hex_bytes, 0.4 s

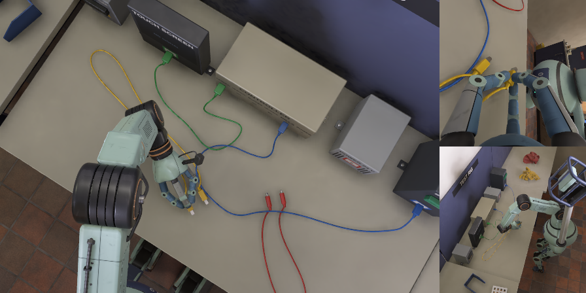R -82 1127 -21, 37 47 -80, -68 -45 -58, 8, tips 0 -14 146, 5 3 145, -12 9 146. Base. Camera 1184, 0 99 11, 100 0 0

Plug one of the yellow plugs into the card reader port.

7F7706523800800800FFF8008158017F57F47F6815800800800800800
